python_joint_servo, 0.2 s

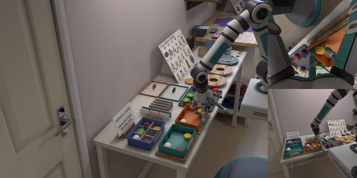R joints -36 14 129 -7 52 52, 344 181 63, -15 -23 -96, 98 -19 -11, 116, tips 0 -119 127, 112 -36 129, 31 44 146, -15 20 156, -112 -36 129. Torso joints 584. Base. Camera -2 1631 988, 43 -77 -47, -89 -46 -6
arm.servo_j([-0.636, 0.247, 2.247, -0.119, 0.912, 0.900])
arm.gripper.move(0.116)
arm.move_thumb(0.000, -0.119, 0.127)
arm.move_index(0.112, -0.036, 0.129)
arm.move_middle(0.031, 0.044, 0.146)
arm.move_ring(-0.015, 0.020, 0.156)
arm.move_little(-0.112, -0.036, 0.129)
torso.move(0.584)
base.move(0.000, 0.000, 0.000)

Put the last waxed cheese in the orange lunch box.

arm.servo_j([-0.634, 0.279, 2.257, -0.124, 0.867, 0.906])
arm.gripper.move(0.113)
arm.move_middle(0.028, 0.042, 0.146)
arm.move_ring(-0.012, 0.022, 0.155)
arm.move_little(-0.112, -0.036, 0.130)
